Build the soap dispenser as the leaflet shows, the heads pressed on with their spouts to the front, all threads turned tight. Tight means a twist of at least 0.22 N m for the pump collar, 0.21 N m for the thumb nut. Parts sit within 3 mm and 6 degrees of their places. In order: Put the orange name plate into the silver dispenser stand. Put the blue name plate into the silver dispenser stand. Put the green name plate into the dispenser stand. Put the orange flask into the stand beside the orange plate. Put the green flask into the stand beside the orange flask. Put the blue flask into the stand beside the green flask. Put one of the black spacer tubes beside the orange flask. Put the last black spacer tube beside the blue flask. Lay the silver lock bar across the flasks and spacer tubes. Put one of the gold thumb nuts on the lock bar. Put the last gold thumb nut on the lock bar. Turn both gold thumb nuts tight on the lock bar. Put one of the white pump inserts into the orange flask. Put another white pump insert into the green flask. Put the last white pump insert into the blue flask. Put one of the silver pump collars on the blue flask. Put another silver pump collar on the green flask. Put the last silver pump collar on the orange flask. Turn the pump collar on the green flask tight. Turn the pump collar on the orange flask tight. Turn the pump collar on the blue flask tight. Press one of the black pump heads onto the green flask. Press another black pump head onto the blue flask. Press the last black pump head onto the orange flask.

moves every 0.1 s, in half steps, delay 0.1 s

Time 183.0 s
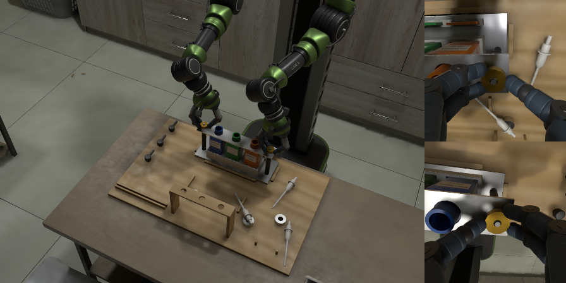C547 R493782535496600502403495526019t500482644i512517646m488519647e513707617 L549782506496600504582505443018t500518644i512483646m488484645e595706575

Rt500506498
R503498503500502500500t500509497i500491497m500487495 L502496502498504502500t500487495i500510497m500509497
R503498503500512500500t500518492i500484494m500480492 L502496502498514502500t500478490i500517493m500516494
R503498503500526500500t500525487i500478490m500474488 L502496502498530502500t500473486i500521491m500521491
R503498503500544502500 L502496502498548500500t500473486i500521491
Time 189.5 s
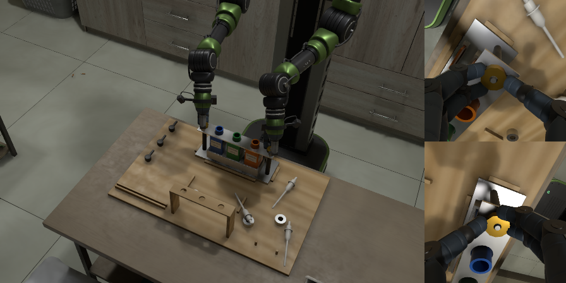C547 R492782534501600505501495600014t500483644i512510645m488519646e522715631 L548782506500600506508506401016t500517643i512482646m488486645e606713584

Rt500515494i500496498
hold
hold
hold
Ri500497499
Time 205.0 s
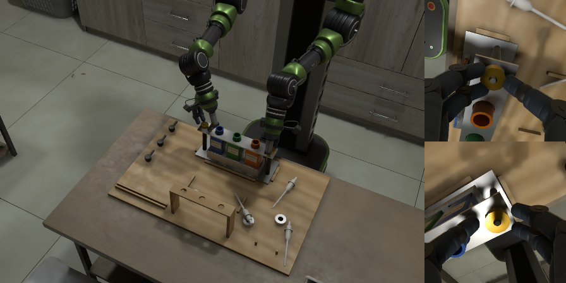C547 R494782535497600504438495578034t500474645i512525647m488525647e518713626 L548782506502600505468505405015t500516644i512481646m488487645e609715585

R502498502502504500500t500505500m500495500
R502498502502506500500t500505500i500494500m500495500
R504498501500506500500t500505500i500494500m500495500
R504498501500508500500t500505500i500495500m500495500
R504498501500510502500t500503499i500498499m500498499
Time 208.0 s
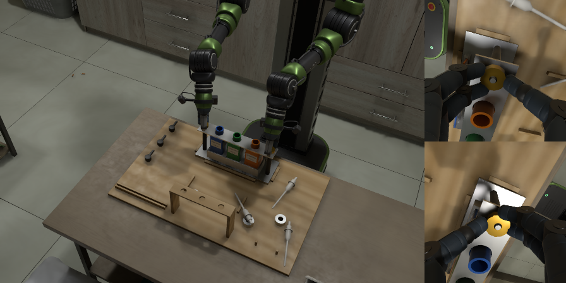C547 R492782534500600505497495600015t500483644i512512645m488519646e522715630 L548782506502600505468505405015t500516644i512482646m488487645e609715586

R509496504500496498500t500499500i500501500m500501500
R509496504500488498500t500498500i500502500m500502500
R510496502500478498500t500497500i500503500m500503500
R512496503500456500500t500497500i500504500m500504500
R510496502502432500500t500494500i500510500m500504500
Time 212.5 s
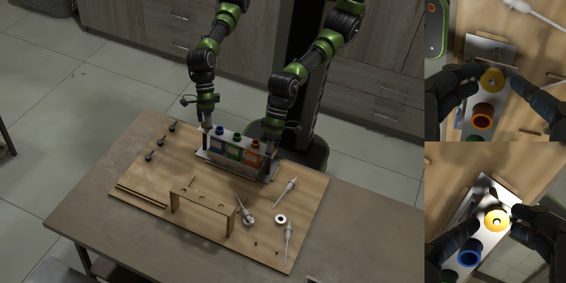C547 R494782535499600506476494597035t500474645i512527646m488525646e521715629 L549782505502600505468505406035t500526645i512475646m488473647e609715585

Lm500502500
hold
hold
hold
hold
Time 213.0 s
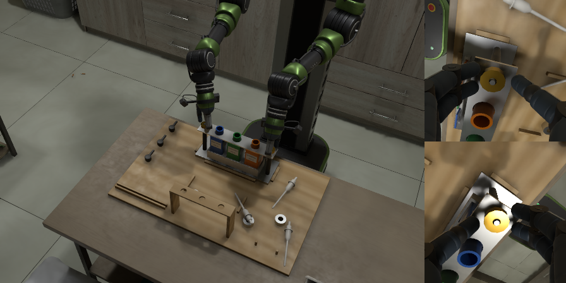C547 R494782535499600506476494597034t500474645i512525647m488525646e521715629 L549782506502600505468505406034t500526646i512475646m488475647e609715585

R500498502
hold
hold
R501500504 L502500502500498500500
R503500505500496500500 L502500502500496500500
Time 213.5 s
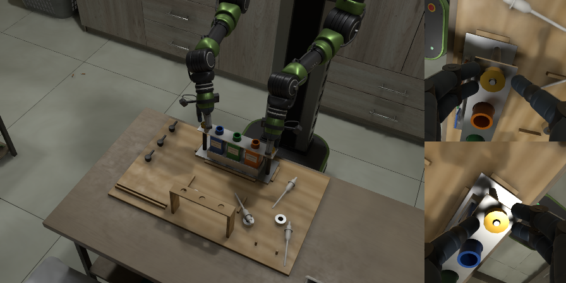C547 R494782535499600506476494597034t500474645i512525647m488525646e521714629 L549782506502600505468505405034t500526646i512475646m488475647e609715585

R503498505500490500500 L502498502500490500500
R503496503498482500500 L502496502500480500500
R502496502498480500500 L502496502500460500500
R502500502500482500500 L503500503500442500500
R502500502500488500500 L502500502500450500500
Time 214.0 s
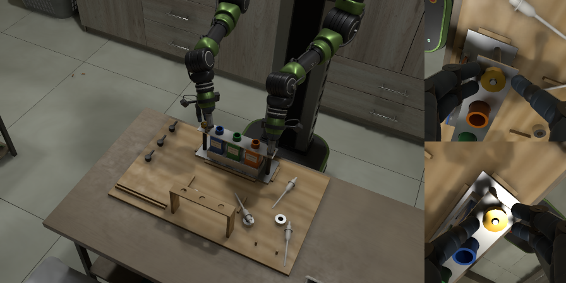C547 R494782535499600505466495594034t500474645i512525647m488525646e520714629 L549782506501600506487506401034t500526646i512475646m488475647e608714585

hold
L502498500
hold
hold
R500498500500502500500t500508500i500491500m500492500 L502498502500502500500t500491500i500508500m500508500
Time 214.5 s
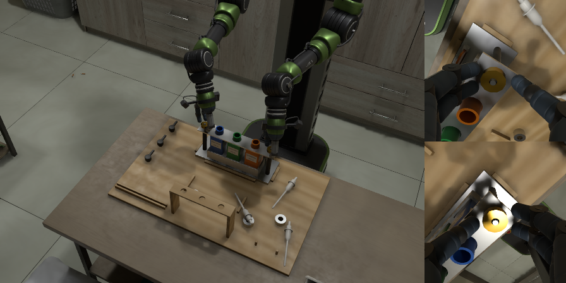C547 R494782535499600505464495593034t500474645i512525647m488525646e520714629 L549782506500600506500506400034t500526646i512475646m488475647e607714584

R498498500500504500500t500504499i500496499m500498500 L500498502500504500500t500496499i500503500m500503500
Rt500516494i500487496m500488497 L500498502500506500500t500490497i500507498m500508498
R500498500500506500500t500505500i500494500m500496500 L500500502500506500500t500490497i500508498m500508498
R500498500500508500500t500497501i500497501 L502498502500508500500t500499501i500499501m500503501
R502498502500510502500t500505499i500496499m500497500 L502498502500510500500t500497500i500503500m500502500
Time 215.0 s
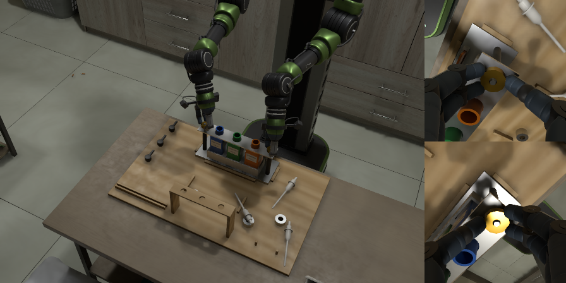C547 R494782535499600505468495594021t500480645i512518647m488518646e520714629 L549782506501600506496506400021t500519645i512480646m488482647e607714584

R502500502500512500500t500521490i500484493m500484494 L502498502500512500500t500483492i500515495m500514495
R502500502500514500500t500533480i500474486m500474487 L502500502500514500500t500474486i500522491m500520491
R500498502500522500500t500534479i500473486m500474486 L500500502500522500500t500479489i500517493m500515493
R502498502500528500500t500534480i500472486m500472486 L502498502500528500500t500477488i500519491m500518492
R502496502500524502500t500533481 L502496502498524502500
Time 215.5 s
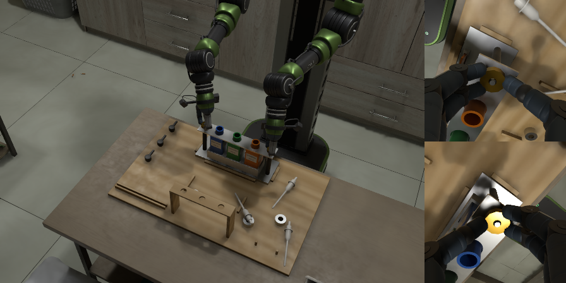C547 R493782534499600506479494598015t500484643i512516645m488516645e521715630 L549782506502600506483506402016t500516643i512482646m488484645e608714585

L502496502t500476488i500521491m500520492
Lt500473485i500524490m500523490
L502498502500502500500t500470482i500526488m500525488
Lt500469481i500527487m500526487
hold
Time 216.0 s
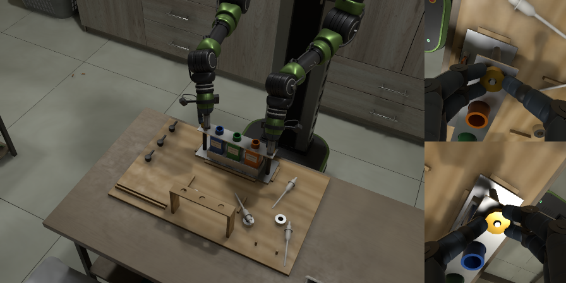C547 R493782534499600506484494598015t500484643i512515645m488516645e521715630 L549782505501600505478506403015t500515643i512483645m488484645e608714585

R501496504498508500500 L502496502500504500500
R501496504498524500500 L502496502500520500500
R499496504500538500500 L502496502500536500500
R500496502500536500500 L502496502498534500500
hold
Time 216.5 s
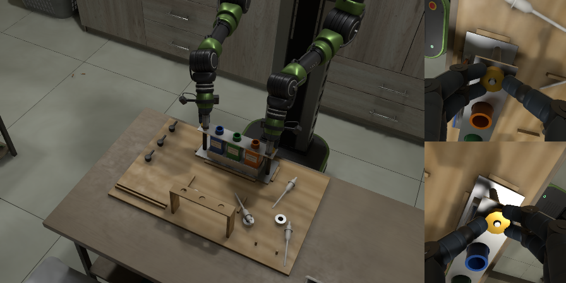C547 R493782535500600506499494600015t500484643i512515645m488516645e522715631 L548782505502600505464506407015t500515643i512483645m488485645e609715585

hold
L503496503500504500500
hold
hold
R502496502500500500500t500526487i500479491m500478490 L505496503500500500500t500476488i500522491m500519492
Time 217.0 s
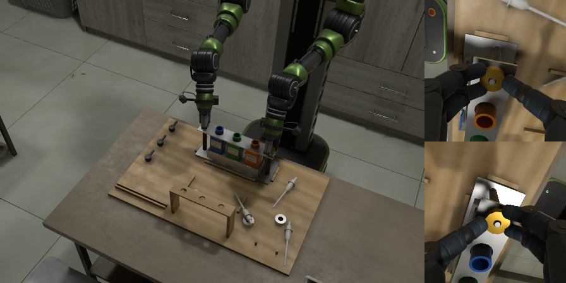C547 R493782535500600506502494600015t500484643i512515645m488516645e522715631 L548782505502600505462506408015t500515643i512483645m488485645e609715585

R502496502500496500500t500509497i500492498m500492498 L505496503500496500500t500492497i500508498m500507498
R502496502500494500500t500499500i500501500m500501500 L505496503500494500500t500501500i500499500m500499500
R502496502498494500500t500498500i500502500m500502500 L503496503500494500500t500502500i500498500m500498500
R502496502498496500500t500497500i500503500m500503500 L503496503t500502500i500497500m500497500
R502494502t500497500i500504500m500504500 L503490503500496500500t500502500i500496500m500497500
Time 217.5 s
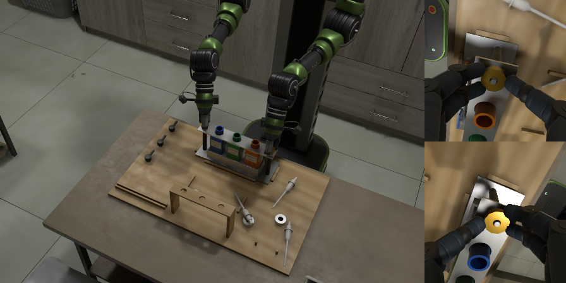C547 R493782535500600505498495600021t500480644i512518646m488519646e522715631 L549782506502600505465506406021t500519644i512480646m488482646e609715585

R502482502500502500500t500491501i500510500m500509500 L507466508500490500500i500497500m500497500
R502470502500506500500t500493501i500510500 L513438515502478500500t500501499
R502452502500508502500t500494501i500507500 L530416531502458500500m500497500
R502444502500508500500 L551414550504436499500t500503501i500499500m500497500
R502454502500506500500 L576436565508418493500t500504502i500498500m500497500
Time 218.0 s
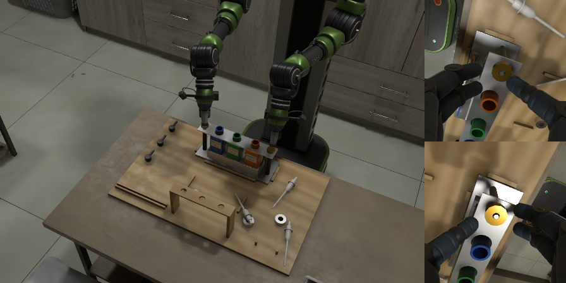C547 R493774535500600505502495600039t500472645i512528646m488528646e522715632 L554768511500600507492507401028t500522643i512477646m488478646e612716589

Ri500500501 L596462576510408490500t500504502
L611484581509402488500m500498501
L617494584503400484500t500502501
L619498585495402485500
L618500587491410484500
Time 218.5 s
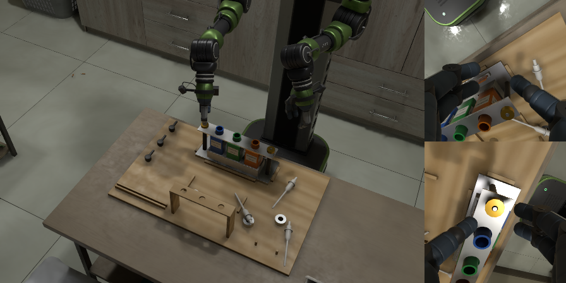C547 R493772535501600505503495600040t500472645i512528647m488528646e522715631 L575765526501599511553508416033t500526645i512476646m488475647e621720600

L615504584491430486500
L604508578494452489500
L572508554498474491500
hold
hold
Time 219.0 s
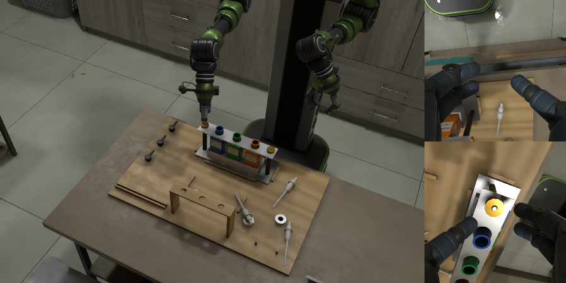C547 R494772535501600505503495600039t500472645i512528647m488528646e522715631 L594766540505600507579500439034t500526646i512476646m488475647e632721612

L502500500
hold
L502498502
B506500500
B516500499
